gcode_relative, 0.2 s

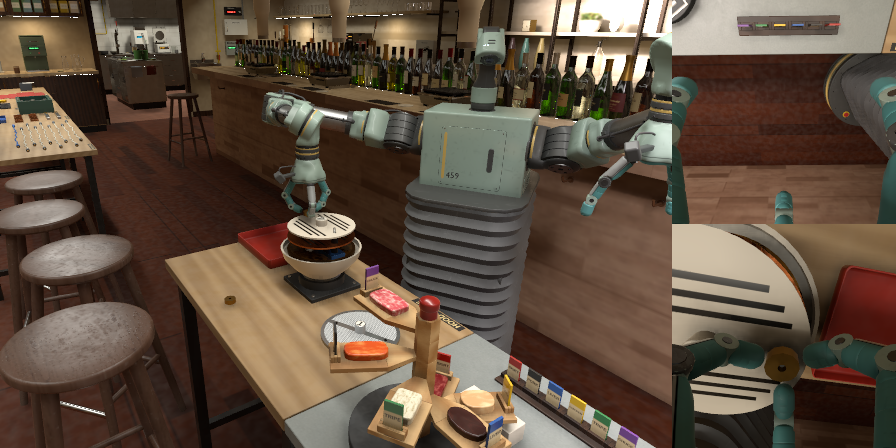R 345 -353 961, 0 0 -100, -76 -64 0, 34, tips 0 -25 133, 22 12 133, -22 13 133. L 527 363 1141, 0 0 -100, 0 -100 0, 142, tips 0 82 147, 71 -41 147, -71 -41 147. Base. Camera 1375 259 1411, -82 -43 -37, -46 89 0

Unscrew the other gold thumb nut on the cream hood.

T1 G91 G1 X-0.7 Y0.9 Z-0.2 A-0.1 B0.0 C-25.7 S34.4
